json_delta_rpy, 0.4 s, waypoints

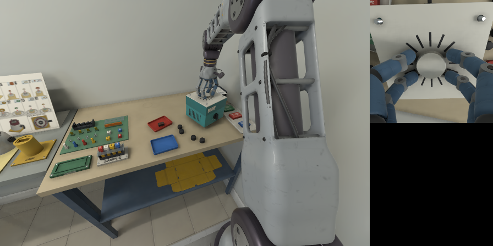R 919 -171 166, 0 0 -100, -34 94 0, 42, tips 19 -29 146, 18 29 146, -18 28 146, -18 -29 146. Base. Head -19 39. Camera 321 162 503, 74 -26 -63, -33 -94 0

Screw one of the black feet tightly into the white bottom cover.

{"arm": {"position": {"x": 0.0, "y": 0.0, "z": 15.8}, "rotation": {"roll": 0.0, "pitch": 0.0, "yaw": -1.0}, "grip": 0.37, "thumb": {"thumb_x": -0.3, "thumb_y": -1.8, "thumb_z": -0.1}, "index": {"index_x": 0.0, "index_y": 2.8, "index_z": 0.0}, "middle": {"middle_x": 0.0, "middle_y": 2.4, "middle_z": -0.1}, "ring": {"ring_x": 0.0, "ring_y": -2.8, "ring_z": 0.0}}}
